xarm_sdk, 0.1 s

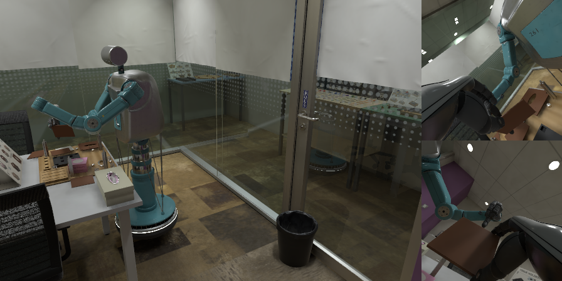R 507 -19 960, 2 91 -41, 15 41 90, 93, tips 15 -7 124, 21 102 125, 4 99 126. L 482 38 1040, -15 -39 -91, 31 85 -42, 30, tips 15 -24 125, 21 -69 126, 4 -69 125. Base. Camera 530 2005 1517, -45 -82 -34, -87 49 -2
right.set_servo_cartesian([507.0, -19.3, 959.8, 114.6, -7.4, 175.3])
right.set_gripper_position(821)
right.move_thumb(15.1, -7.2, 124.2)
right.move_index(21.1, 101.6, 125.4)
right.move_middle(4.3, 99.4, 125.8)
left.set_servo_cartesian([481.8, 38.4, 1039.8, -155.2, -0.2, 160.1])
left.set_gripper_position(268)
left.move_thumb(15.1, -23.9, 124.6)
left.move_index(21.0, -69.1, 125.6)
left.move_middle(4.2, -69.5, 125.2)
base.move(0.0, 0.0, 0.0)

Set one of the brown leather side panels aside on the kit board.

right.set_servo_cartesian([506.9, -19.3, 959.9, 114.6, -7.4, 175.3])
right.set_gripper_position(692)
right.move_thumb(16.1, 16.8, 126.2)
right.move_index(20.1, 85.1, 128.4)
right.move_middle(4.0, 94.1, 126.3)
left.set_servo_cartesian([481.4, 36.8, 1037.8, -155.2, -0.2, 159.8])
left.set_gripper_position(266)
left.move_thumb(15.3, -23.6, 124.5)
left.move_index(21.0, -69.3, 125.7)
left.move_middle(4.2, -69.5, 125.1)
